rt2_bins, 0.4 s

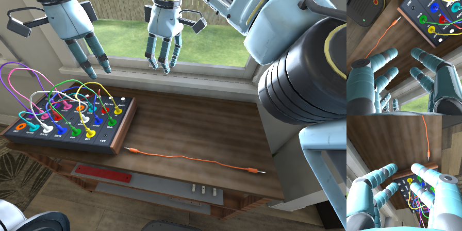R 499 103 338, 3 10 -99, -96 27 0, 21, tips 19 -18 131, 19 19 131, -19 19 131, -19 -19 131. L 420 256 354, 8 -7 -99, 70 71 0, 20, tips 19 18 131, 19 -18 131, -19 -18 131, -19 18 131. Base. Camera 133 11 538, 65 12 -75, 18 -98 0

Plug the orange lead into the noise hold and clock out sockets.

0 128 129 128 129 128 128 207 128 128 128 128 128 128 128 128 128 128 128 128 128 129 128 128 128 128 209 128 128 128 128 128 128 128 128 128 128 128 128 132 111 128
